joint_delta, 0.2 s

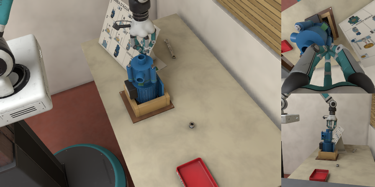R joints -13 32 108 -4 43 0, 549 105 279, -3 -6 -100, 96 28 -5, 2, tips 0 -10 145, 8 -3 145, 5 7 145, -6 6 145, -8 -4 145. Torso joints 808. Base. Camera 305 -639 973, 17 60 -78, 93 -36 -8

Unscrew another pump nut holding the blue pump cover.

R501505501498499235498t500506496i489504493m493492494r508492493l510505493 B500500500
